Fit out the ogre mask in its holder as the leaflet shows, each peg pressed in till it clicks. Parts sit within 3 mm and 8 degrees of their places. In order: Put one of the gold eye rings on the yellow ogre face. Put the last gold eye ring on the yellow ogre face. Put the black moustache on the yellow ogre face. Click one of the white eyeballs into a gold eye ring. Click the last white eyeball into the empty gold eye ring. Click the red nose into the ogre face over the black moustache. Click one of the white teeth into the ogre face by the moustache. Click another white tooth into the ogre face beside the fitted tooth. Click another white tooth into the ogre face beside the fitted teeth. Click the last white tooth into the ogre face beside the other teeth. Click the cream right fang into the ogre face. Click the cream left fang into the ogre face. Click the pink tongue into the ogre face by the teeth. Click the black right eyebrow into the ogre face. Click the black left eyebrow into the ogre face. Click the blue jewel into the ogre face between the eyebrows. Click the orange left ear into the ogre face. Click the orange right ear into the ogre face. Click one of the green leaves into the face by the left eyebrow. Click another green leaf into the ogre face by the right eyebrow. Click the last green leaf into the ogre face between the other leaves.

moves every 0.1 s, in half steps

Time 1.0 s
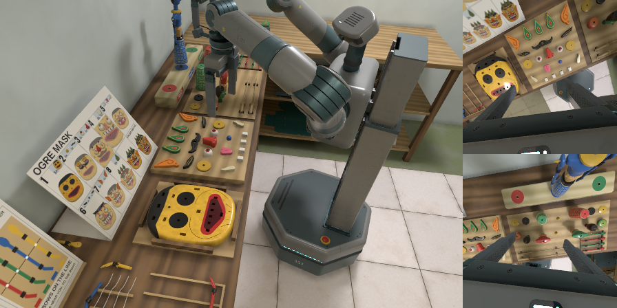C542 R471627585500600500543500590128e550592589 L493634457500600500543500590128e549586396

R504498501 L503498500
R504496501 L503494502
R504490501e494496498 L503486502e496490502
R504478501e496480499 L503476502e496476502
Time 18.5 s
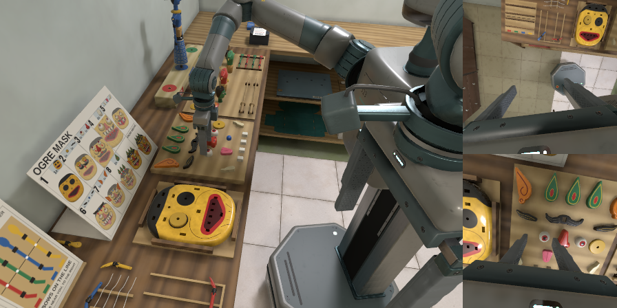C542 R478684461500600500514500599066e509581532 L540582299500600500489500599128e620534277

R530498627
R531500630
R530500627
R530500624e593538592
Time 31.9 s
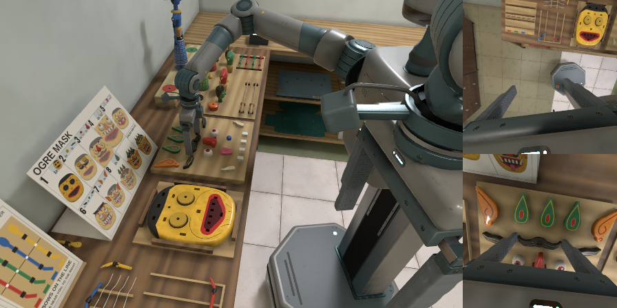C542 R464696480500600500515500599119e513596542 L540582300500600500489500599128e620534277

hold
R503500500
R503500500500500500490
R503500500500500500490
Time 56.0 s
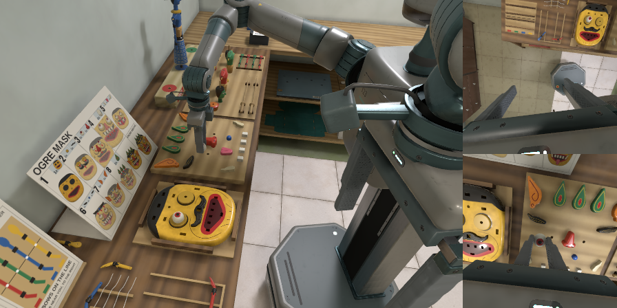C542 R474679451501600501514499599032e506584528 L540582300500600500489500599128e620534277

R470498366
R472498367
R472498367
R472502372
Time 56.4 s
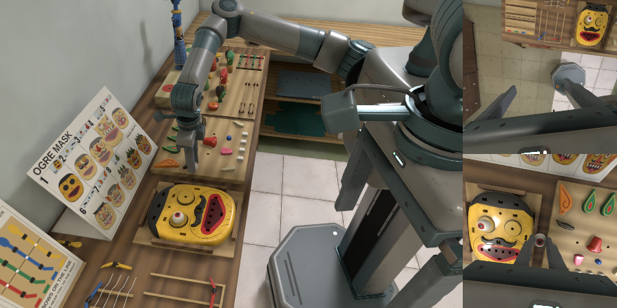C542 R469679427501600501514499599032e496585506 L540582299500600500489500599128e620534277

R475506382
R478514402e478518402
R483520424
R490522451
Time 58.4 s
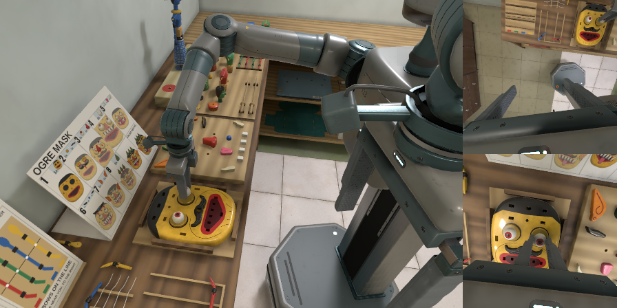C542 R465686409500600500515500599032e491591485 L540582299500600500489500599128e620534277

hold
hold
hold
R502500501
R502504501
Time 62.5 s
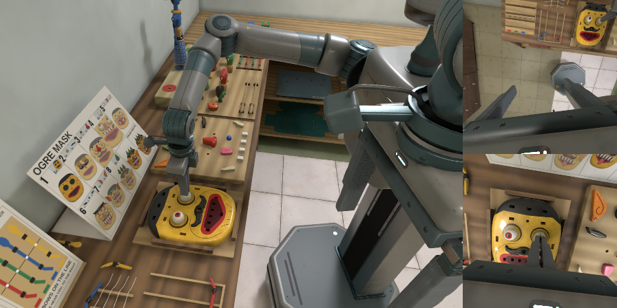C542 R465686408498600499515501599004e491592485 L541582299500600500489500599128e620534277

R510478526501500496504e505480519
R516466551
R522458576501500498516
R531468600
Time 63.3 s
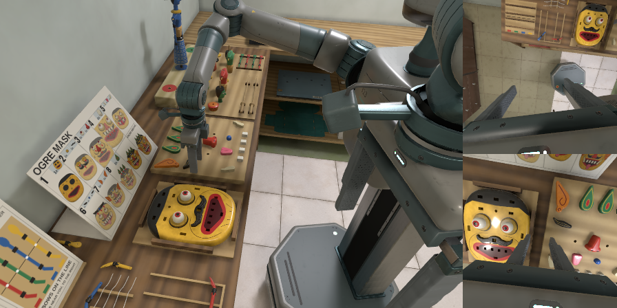C542 R472680436499600500515501599053e499585513 L540582300500600500489500599128e620534277

R540498632501500498504e556500617
R540500632e561504613
R540502632e568506611
R537508625
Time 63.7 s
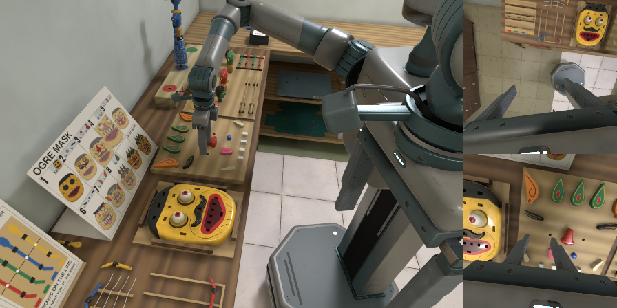C542 R478680459499600500515501599057e509585534 L540582300500600500489500599128e620534277

R533518617
R529526596
R522532573
R516532545
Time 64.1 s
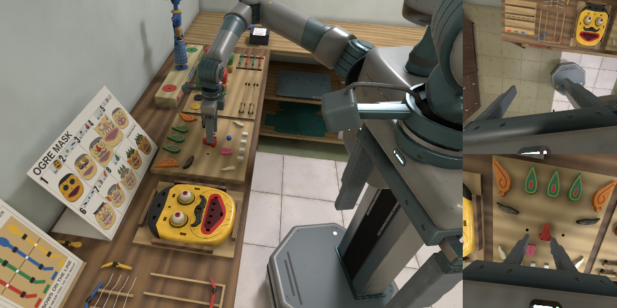C542 R483684477500600500515500599057e520589548 L540582300500600500489500599128e620534277

R507526523
R504516511
hold
hold
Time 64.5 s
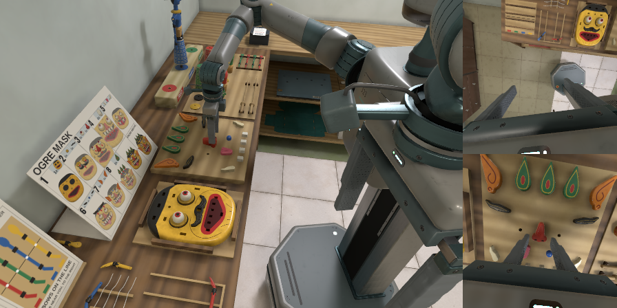C542 R484688480500600500515500599057e521591550 L540582300500600500489500599128e620534277

hold
R503508500
R503518500
R503528500e491510493
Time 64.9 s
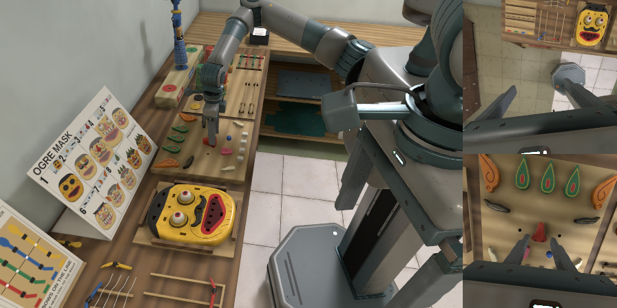C542 R484690480500600500515500599057e521592550 L540582300500600500489500599128e620534277

R502530501500502500491e491510493
R502526501e492508494
R500518500
R500510500
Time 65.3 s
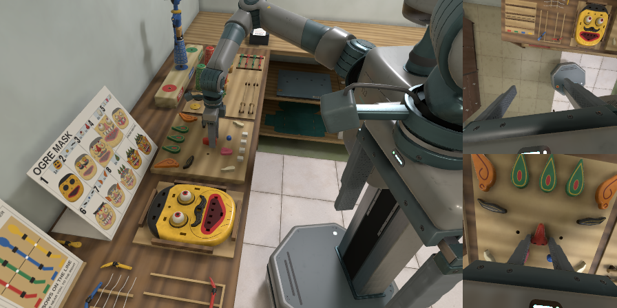C542 R484694480500600500515500599048e520593549 L540582300500600500489500599128e620534277

hold
hold
R503498500499500502495
hold
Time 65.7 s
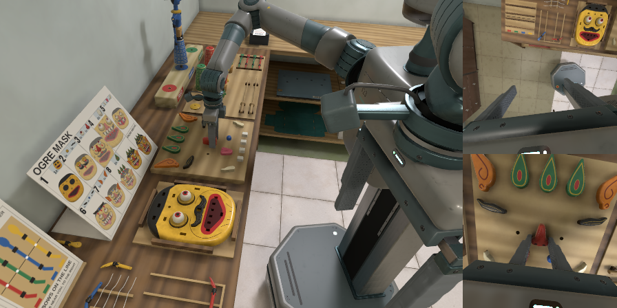C542 R484695480500600500515500599043e520594549 L540582300500600500489500599128e620534277

hold
R502500501
R502500501500500500490
R502500501500500500490
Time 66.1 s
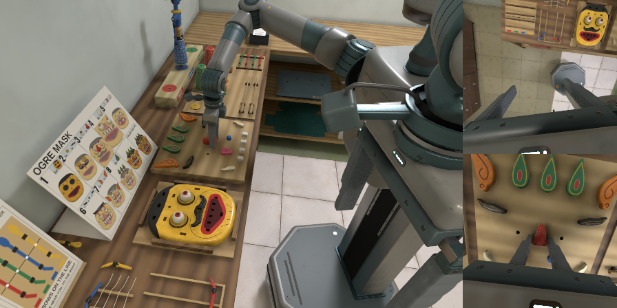C542 R484695480500600500515500599042e520594549 L540582300500600500489500599128e620534277

R502500501500500500490
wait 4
R502488501
R502474501
R501450498
R501432493
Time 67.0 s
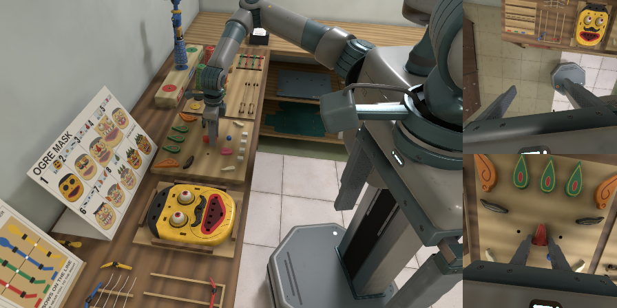C542 R484691480500600500515500599042e521592550 L540582300500600500489500599128e620534277

R499420466
R497418435e469454456
R493430401e445450424
R489448380e432456405
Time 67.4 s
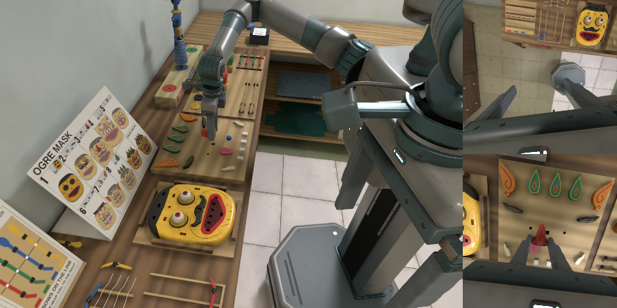C542 R483678470499600500515500599042e517585544 L540582300500600500489500599128e620534277

R488468369e426470390
R488482365e428482384
R488492365e432492379
R490496363e439496377
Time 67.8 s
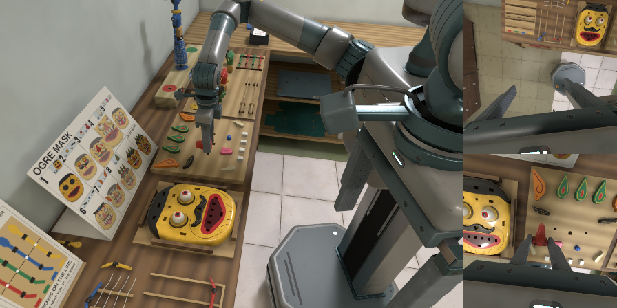C542 R481674447500600501515499599042e505580524 L540582299500600500489500599128e620534277

R490498363e444500373
R488498362e451506374
R487500363e458508371
R488506365e465512369
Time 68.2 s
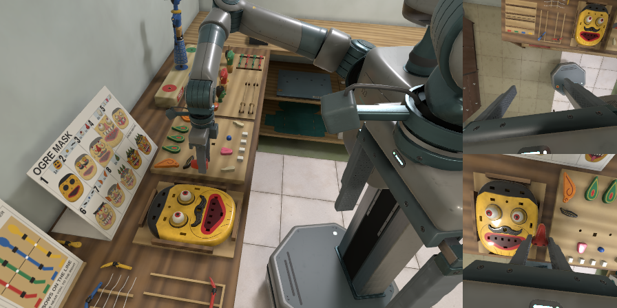C542 R479674423500600501515499599042e496580502 L540582299500600500489500599128e620534277

R488514372e473516375
R491522381
R492532405
R495538428
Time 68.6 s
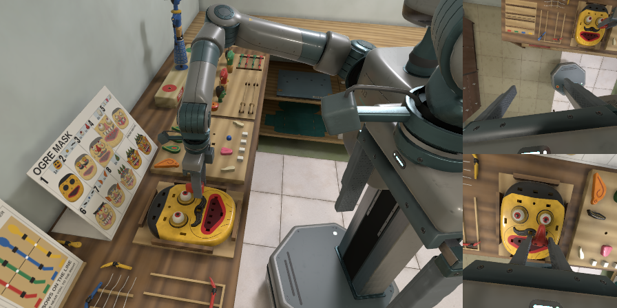C542 R477678402500600501515499599042e492584481 L540582299500600500489500599128e620534277

R497534458
R499528479
R499516494
hold
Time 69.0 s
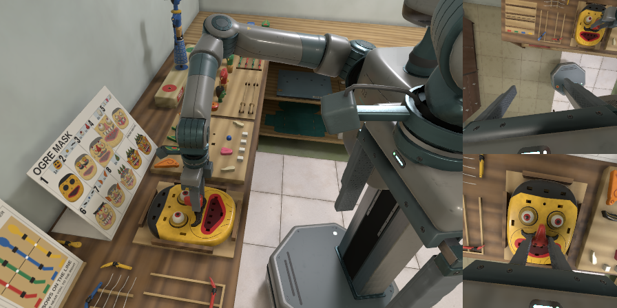C542 R477683396500600500515500599042e491588475 L540582299500600500489500599128e620534277

hold
R503498502
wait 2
R502500501
R503504502500502500500
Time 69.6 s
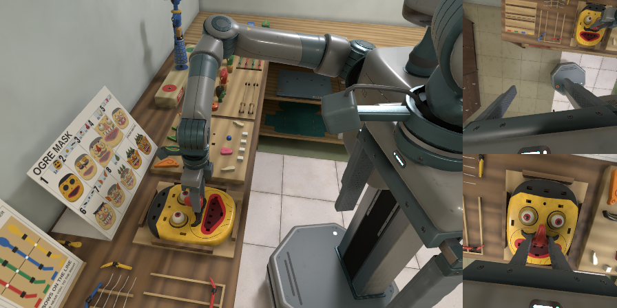C542 R477683396500600500515500599042e491588475 L540582299500600500489500599128e620534277

R503510502
R503510502
R502508501
R502502501
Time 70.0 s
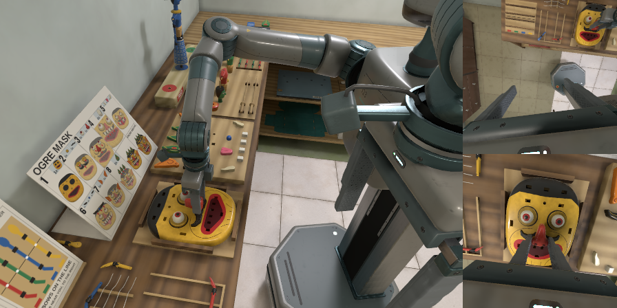C542 R477686396500600500516500599042e491589475 L540582299500600500489500599128e620534277

hold
hold
R500500503
R500504503
R500508503
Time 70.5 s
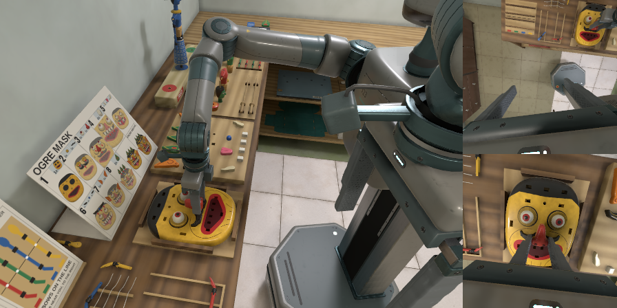C542 R477686396500600500516500599042e491590475 L540582299500600500489500599128e620534277

R502510501
hold
hold
R502500501
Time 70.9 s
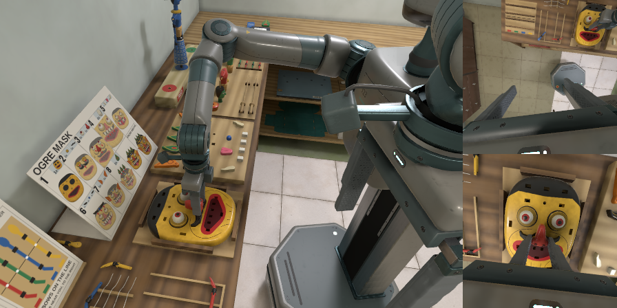C542 R477687396500600500516500599042e491591475 L540582299500600500489500599128e620534277

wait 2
R502504501
R502508501
R502508501
R502506501500500500510
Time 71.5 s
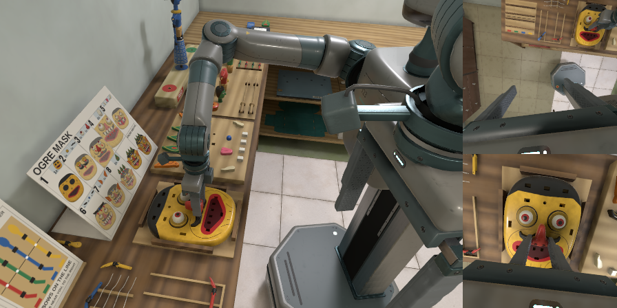C542 R477689396500600500516500599042e491591475 L540582299500600500489500599128e620534277

R502502501500500500507
hold
hold
R502494504
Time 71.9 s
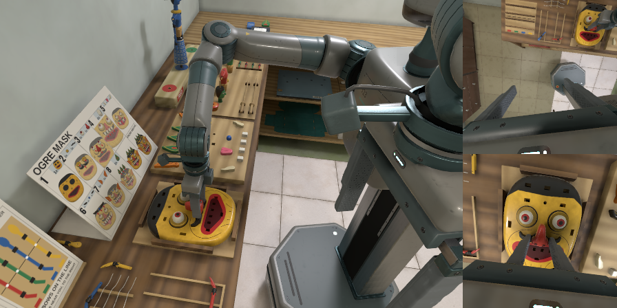C542 R477689396500600500516500599049e491592474 L540582299500600500489500599128e620534277

R502478504
R500460503
R502460501
R502472501
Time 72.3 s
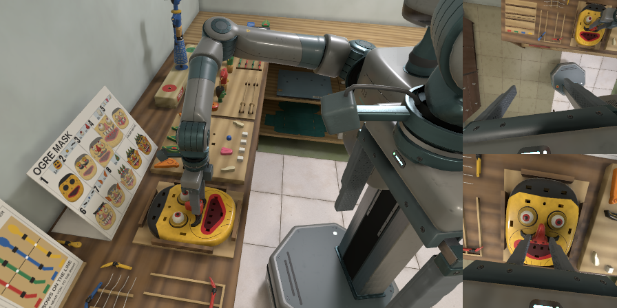C542 R477684396500600500516500599049e491589475 L540582299500600500489500599128e620534277

hold
R499496502
hold
hold
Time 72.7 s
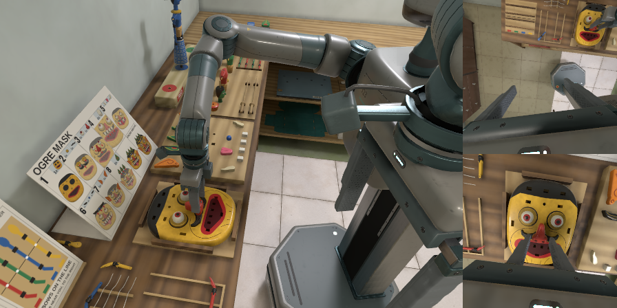C542 R476683396500600500516500599049e491588475 L540582299500600500489500599128e620534277

hold
R502498504500500500460
R500498503500500500460
R500498503500500500472
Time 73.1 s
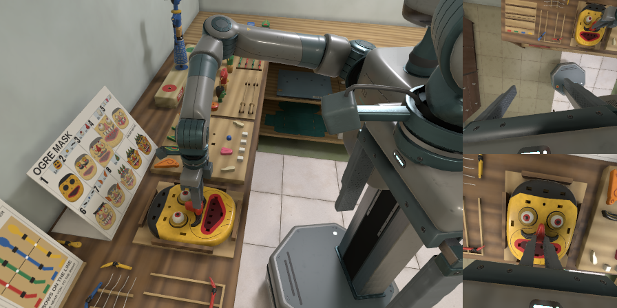C542 R476683396500600500516500599009e491588475 L540582299500600500489500599128e620534277

R502498501
hold
hold
R502500501
R502506501
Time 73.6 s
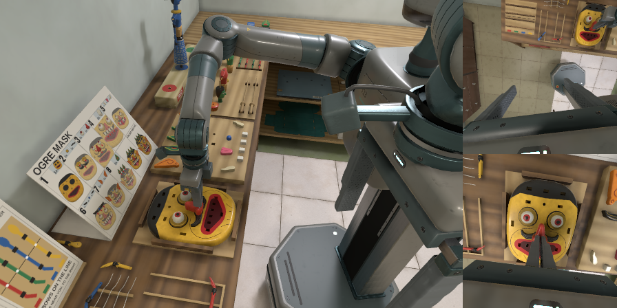C542 R476683396500600500516500599004e491588475 L540582299500600500489500599128e620534277

R502518504e498510496
R505532506e498512499
R505536509e497520498
R505538509e497524498
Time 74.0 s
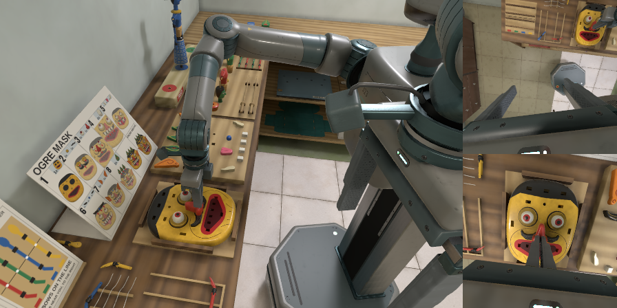C542 R476684396499600500516501599004e491588475 L541582300500600500489500599128e620534277

Re497524498
hold
hold
hold
R507508511501516498500
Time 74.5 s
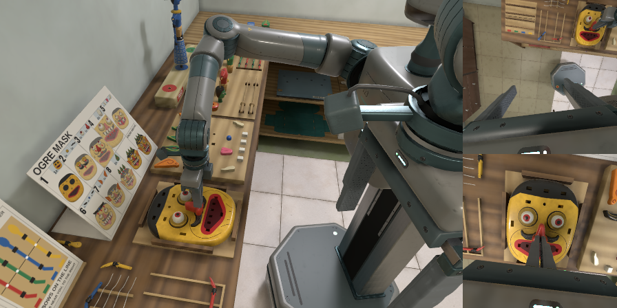C542 R476684396499600500516500599004e491589475 L541582299500600500489500599128e620534277

R511482516501532498500
R518470532500542500500
R528462549499546502506
R541470567499546502500
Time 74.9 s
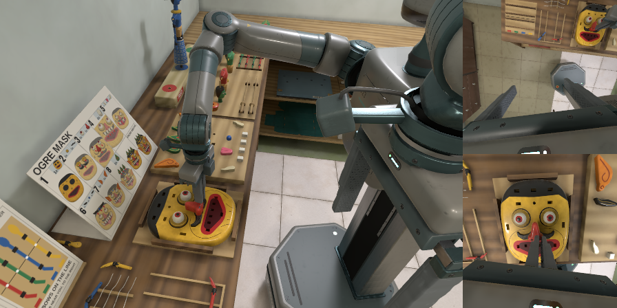C542 R478681400500600500537500593010e492585480 L540582299500600500489500599128e620534277

R549482581500548500506e513468571
R549492586501548498500e515472575
R550496589500548497508e518476577
R549498591500546497500
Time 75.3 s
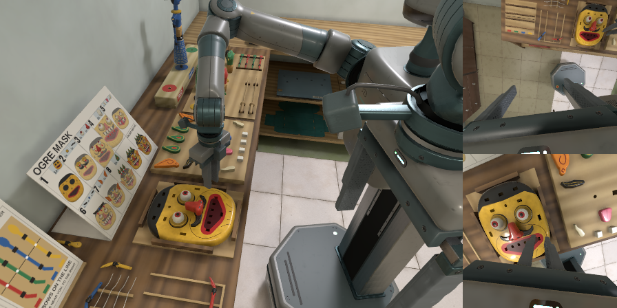C542 R485679412499600500559500581024e495579493 L540582300500600500489500599128e620534277

R551498590500546500507
R553500592500546500500
R553500592501546498503
R551504590501546498500
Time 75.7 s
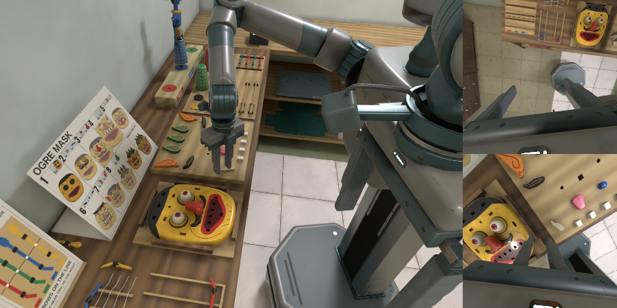C542 R495679430499600500581501559034e499577508 L540582299500600500489500599128e620534277

R550508589501546498500e532498580
R550514589500546500500e534500577
R549520586501548498500
R548528582501548498500
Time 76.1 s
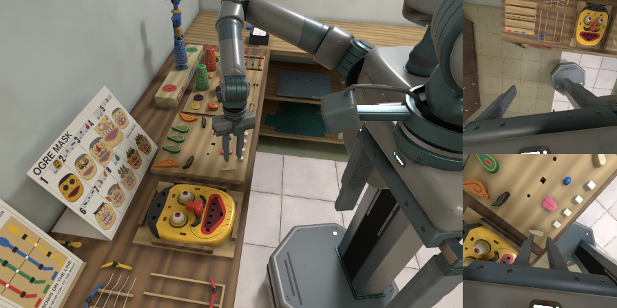C542 R503681445499600500594501534034e505577522 L540582299500600500489500599128e620534277

R542536573501546498500
R533540559500546500500
R524540541500546500500
R513534525500546500500e505526516
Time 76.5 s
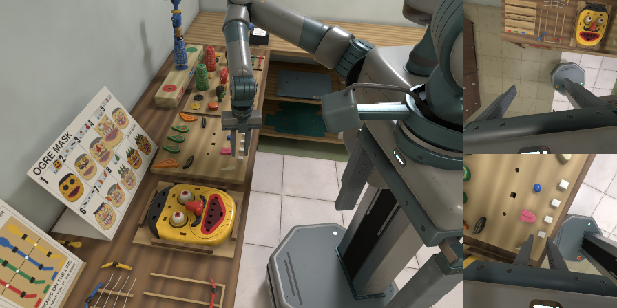C542 R509688456500600500600500506034e509583532 L540582300500600500489500599128e620534277

R507524513500544500500
R504514505500532500500
hold
hold
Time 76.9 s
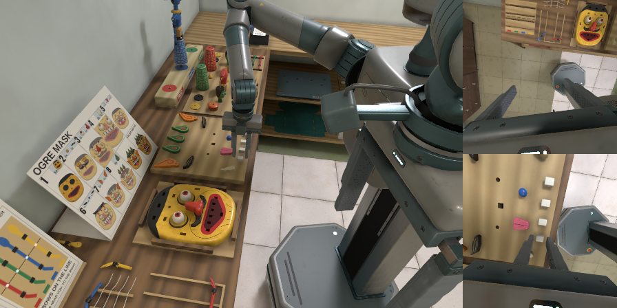C542 R510691457500600500599500486034e509585533 L540582300500600500489500599128e620534277

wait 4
R503498500
hold
hold
R503508500500498500500
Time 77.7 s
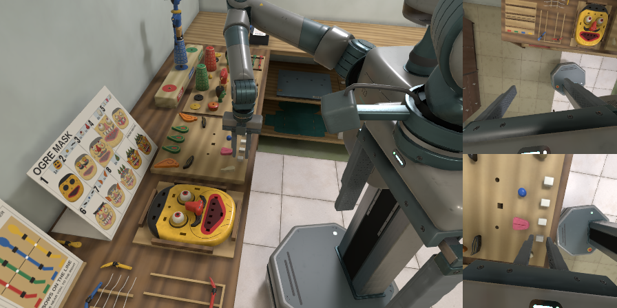C542 R510691457500600500599500485034e509585533 L540582300500600500489500599128e620534277

R501516498500498500493
R501518498
R500514500e498524503
R502508501
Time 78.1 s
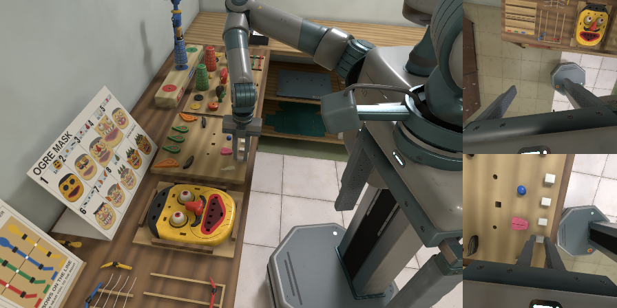C542 R510694457500600500599500486027e508588532 L540582299500600500489500599128e620534277

hold
hold
R502500501500500500495
hold
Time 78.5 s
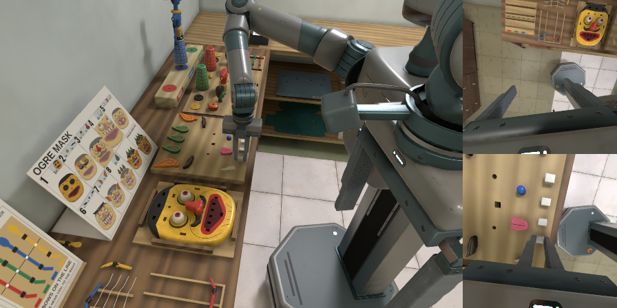C542 R510694457500600500599500486022e508589533 L540582300500600500489500599128e620534277

hold
hold
R502500501500500500478
hold
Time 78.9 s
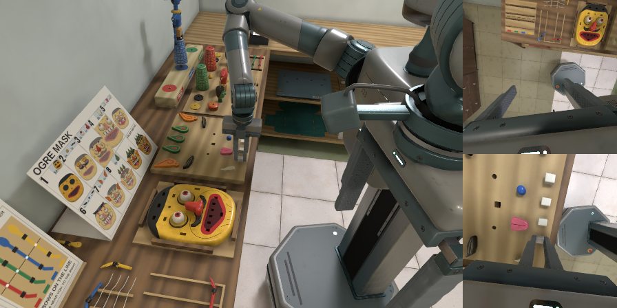C542 R510694457500600500599500486021e508589533 L540582300500600500489500599128e620534277

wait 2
R502490501
R502476501
R499456494
R495442484
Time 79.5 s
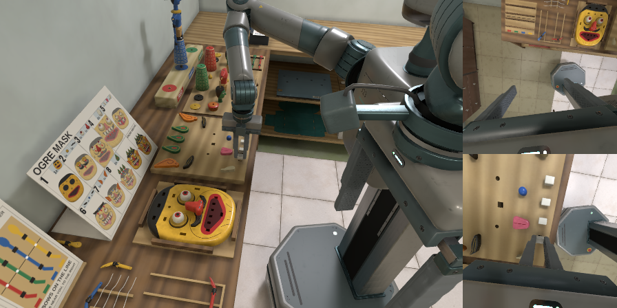C542 R509690457500600500599500486021e509587533 L540582300500600500489500599128e620534277

R487432457
R479432433e475448438
R469438410
R464450396
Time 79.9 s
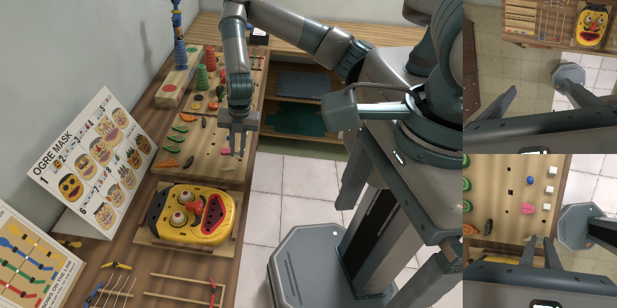C542 R506680447500600500599500486021e505579525 L540582300500600500489500599128e620534277

R462462389
R461474387
R461484384e463490388
R461490384
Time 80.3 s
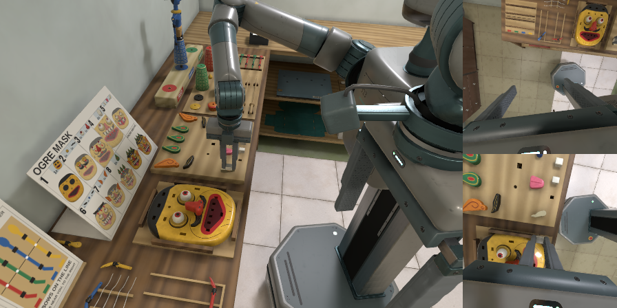C542 R498675425501600501599499486021e498576506 L540582299500600500489500599128e620534277

R459494383
R459500383
R460508385499502502500
R461516387
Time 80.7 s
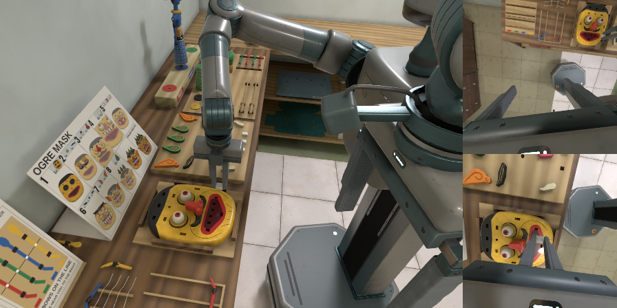C542 R491675404501600501599499486021e494578486 L540582299500600500489500599128e620534277

R464526393
R466538403
R474546426e494538422
R482548451
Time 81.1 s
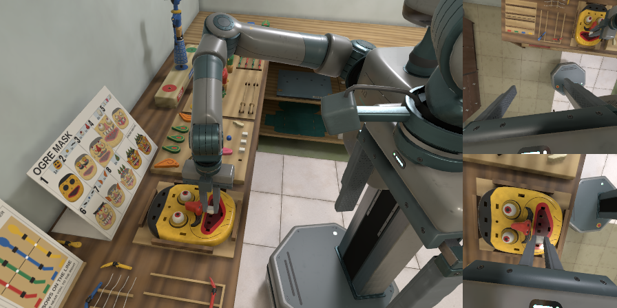C542 R486682388501600501599499485021e492584468 L540582299500600500489500599128e620534277

R491540475
R496530492
R500516500
hold
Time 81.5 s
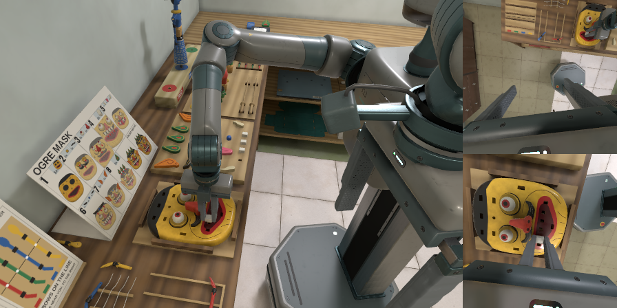C542 R485687385500600500599500485021e492588464 L540582300500600500489500599128e620534277

hold
hold
R502502501
R500506503
R500510503
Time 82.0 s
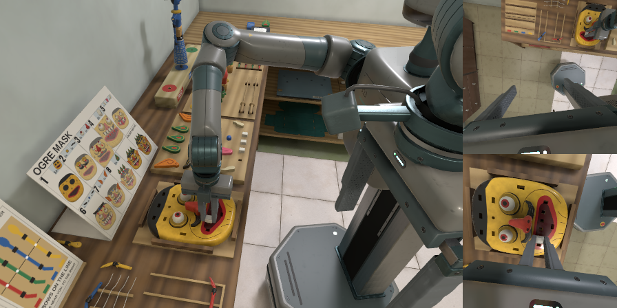C542 R485688385500600500599500485021e492589464 L540582299500600500489500599128e620534277

R500510503
hold
R502504501
hold
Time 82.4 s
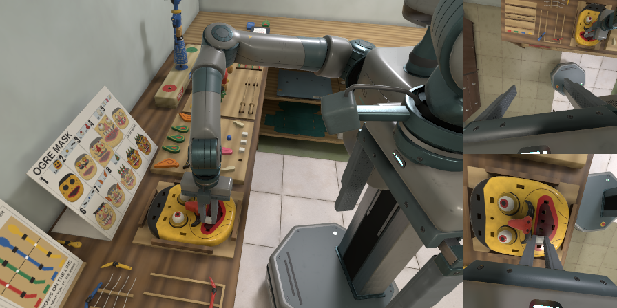C542 R485689385500600500599500485021e492590464 L540582299500600500489500599128e620534277

hold
hold
R502502501
R502506501
R502506501
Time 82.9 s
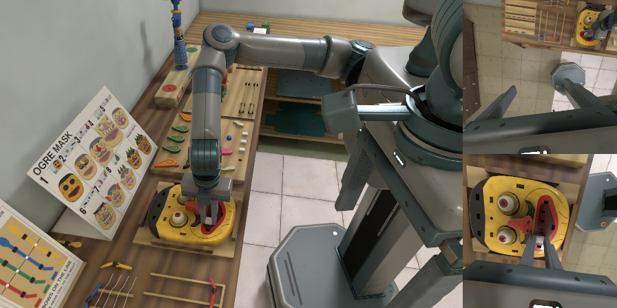C542 R485690385500600501599500485021e492590464 L540582299500600500489500599128e620534277

R502504501499500502510
R502502501499500502505
hold
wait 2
R502490504
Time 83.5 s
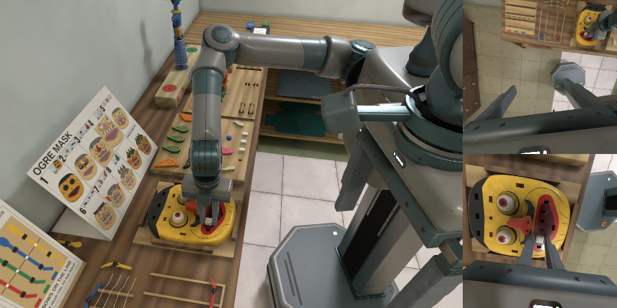C542 R485691385500600500599500485026e492591464 L540582299500600500489500599128e620534277

R502484501
R502482501
R502486501
hold
